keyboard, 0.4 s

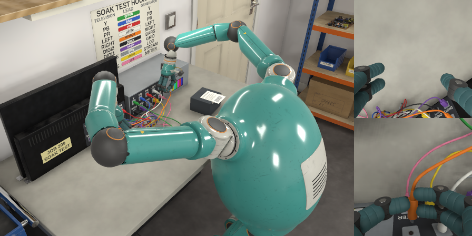R -45 852 1442, -10 99 -12, -57 -16 -81, 4, tips 0 -12 129, 12 9 130, -12 10 131. L -219 746 934, 0 100 7, -100 0 -4, 75, tips 0 46 146, 12 -46 147, -12 -46 147. Base. Camera 1785, 0 57 82, 100 -1 0

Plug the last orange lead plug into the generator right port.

R> a12 f1 w12 q1 x4 L> x1
